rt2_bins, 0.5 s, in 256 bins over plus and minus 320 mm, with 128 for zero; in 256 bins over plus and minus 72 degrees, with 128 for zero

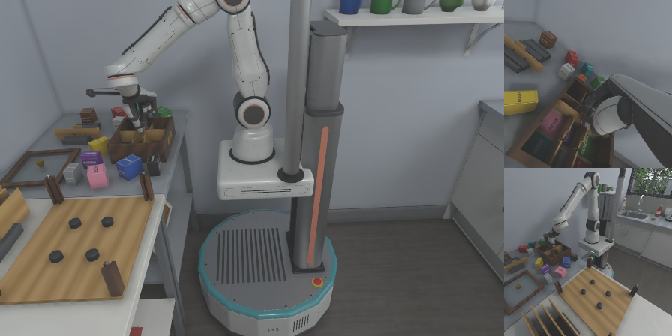R 483 -112 864, -2 -6 -100, 5 -100 6, 0, tips 21 56 176, 34 77 177, 9 75 178, -14 61 79, -31 60 72. Base. Camera 106 1062 1441, -3 -83 -55, -100 5 -1

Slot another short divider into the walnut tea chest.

0 128 128 123 128 128 128 255 129 128 128 128 128 128 128 128 128 128 128 128 128 128 128 128 128 128
